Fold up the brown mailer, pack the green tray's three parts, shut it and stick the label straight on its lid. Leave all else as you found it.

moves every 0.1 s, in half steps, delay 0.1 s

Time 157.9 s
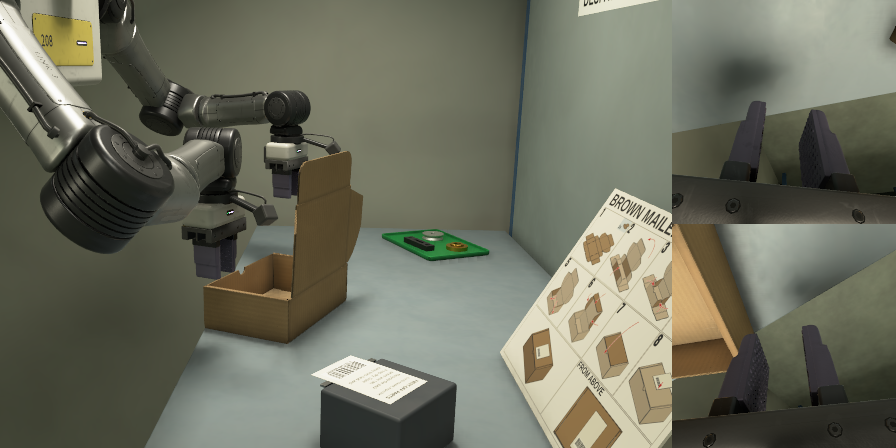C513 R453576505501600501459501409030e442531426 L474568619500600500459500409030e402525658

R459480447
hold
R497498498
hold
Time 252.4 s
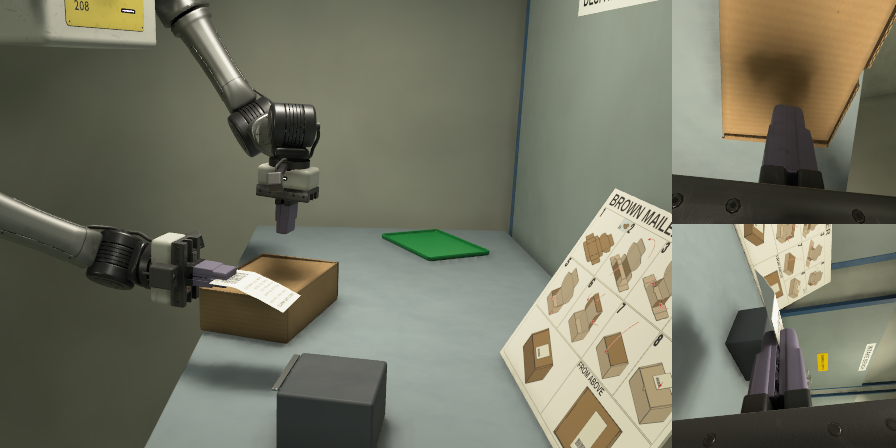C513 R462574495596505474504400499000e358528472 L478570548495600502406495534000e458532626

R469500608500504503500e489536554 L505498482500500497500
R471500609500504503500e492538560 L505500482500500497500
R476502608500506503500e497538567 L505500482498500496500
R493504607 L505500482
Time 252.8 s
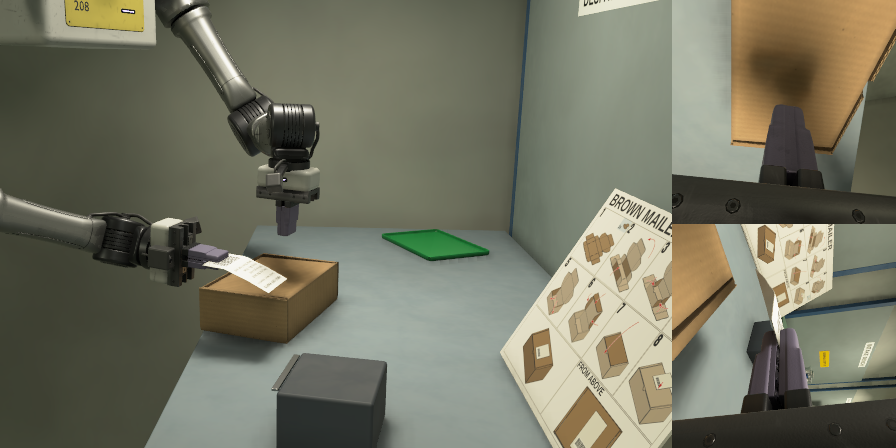C513 R456574517595507471506400498000e356535483 L479570545497600501406497534000e458531622

R510506607500504503500 L505500482500500497500
R533512603500504503500 L505498482500500497500
R542512590500504503500 L504498483
R531508553 L504500491
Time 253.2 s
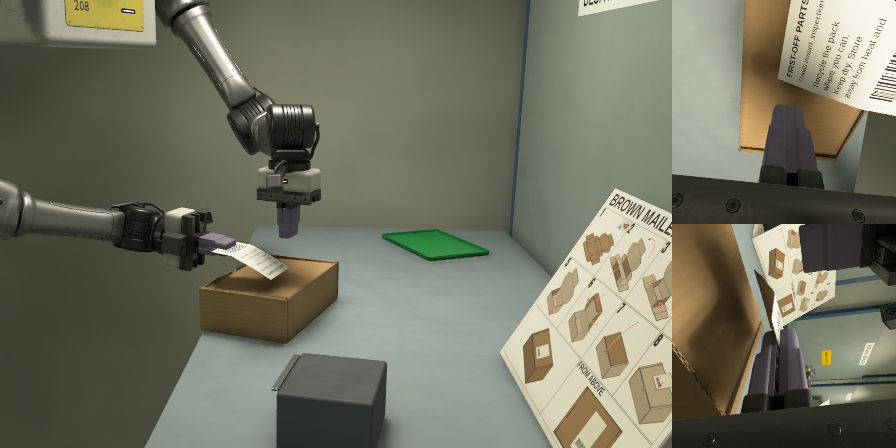C513 R458575539594508467508400497000e360543500 L480570541499600501406499534000e458530619

R512502518 L502500494498500499500
R498502496500500500500 L498500496
hold
R500500500
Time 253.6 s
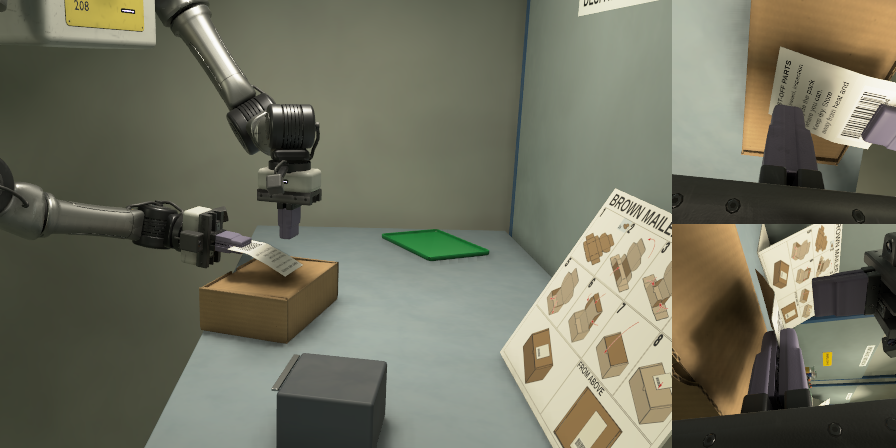C513 R462576546594509466508400497000e364545507 L480570539500600500406500534000e458530618

hold
hold
hold
hold
R501518496 L501522498
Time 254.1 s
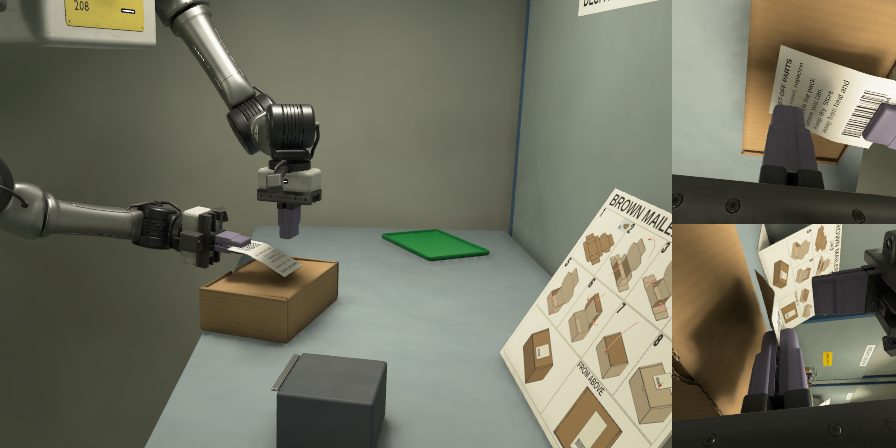C513 R462576546594509466508400497000e364545506 L480570539500600500406500534000e458530618

R502536494 L501544498
R501544496 L501556498
R500542500 L501554498
R500528500 L501550498
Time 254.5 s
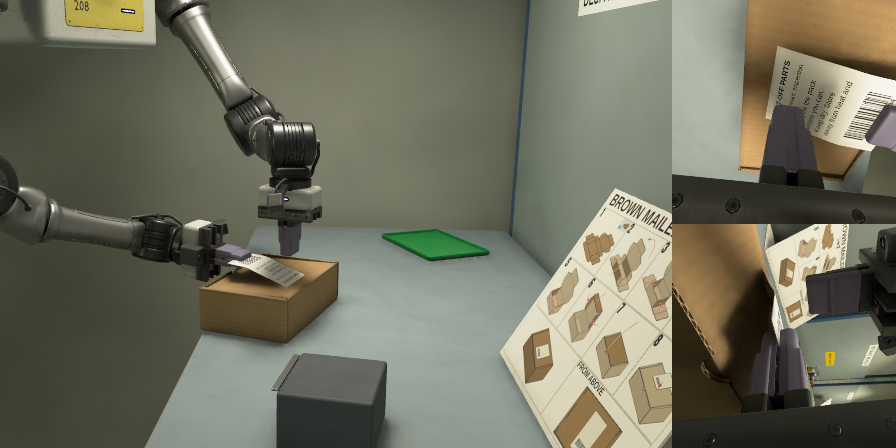C513 R462583545594509466508400497000e365546508 L481579539500600500406500534000e457531617

L500544500500498500500
L500534500
L500526500
L500518500
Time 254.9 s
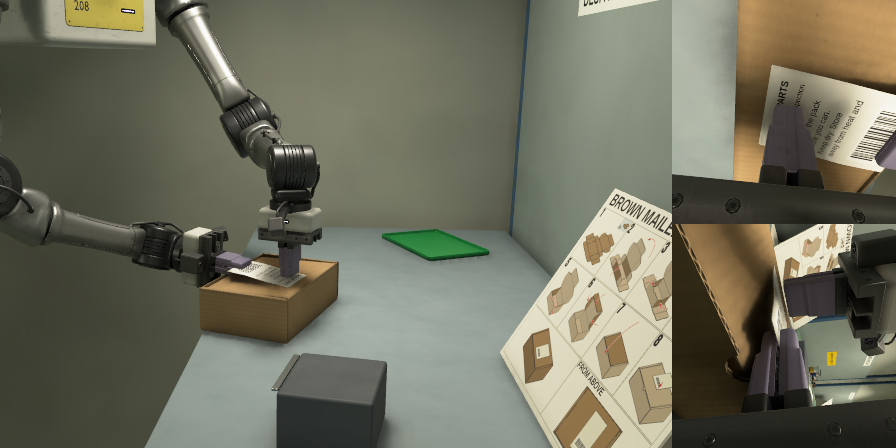C513 R462586545594509466508400497000e366546509 L481587539500600500406500533000e455532616

L500514500
hold
hold
L500508500
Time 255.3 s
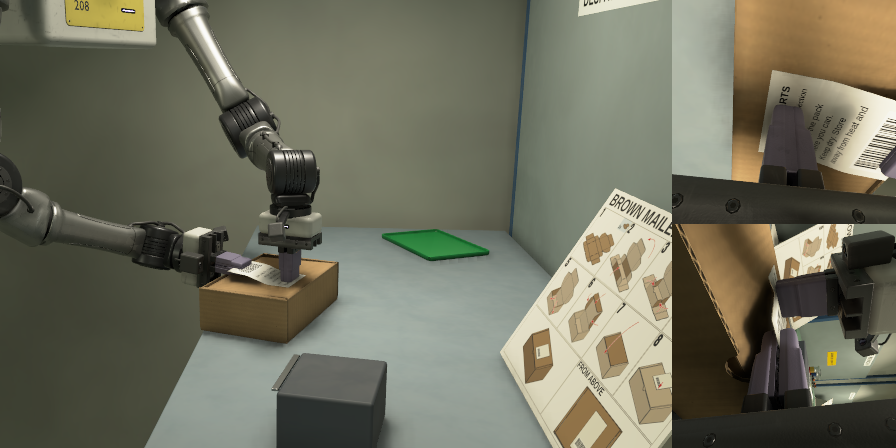C513 R462586545594509466508400497000e366546509 L481589539500600500406500533000e455532616

hold
hold
R500498500500500500510
R500496500500500500509
R500496500
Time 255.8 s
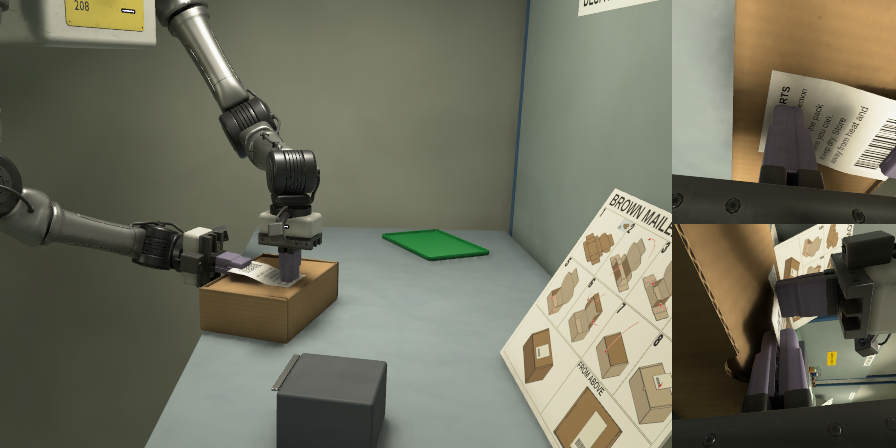C513 R462586545594509466508400497000e366546509 L481589539500600500406500533000e455532616

Re505500493
hold
R497498500
R481496506
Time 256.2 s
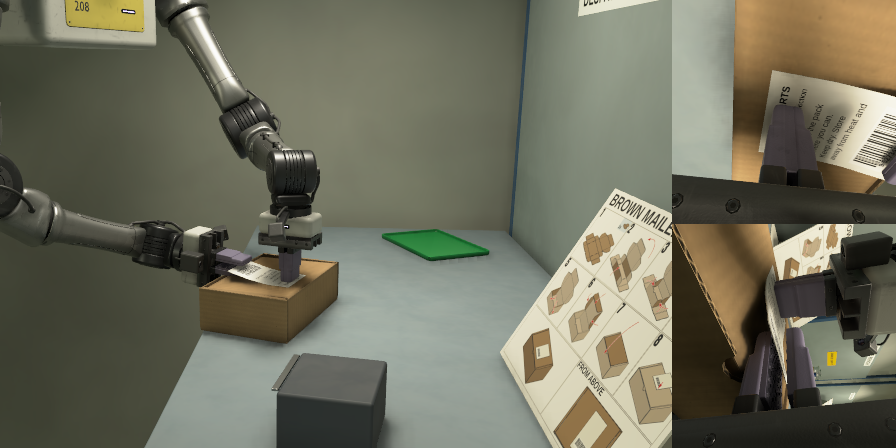C513 R462585545594509466508400497008e367546508 L481589539500600500406500533000e455532616

R465496512 L497506500
R454498514 L485492504
R452494513 L469480510
R443480497 L455484515
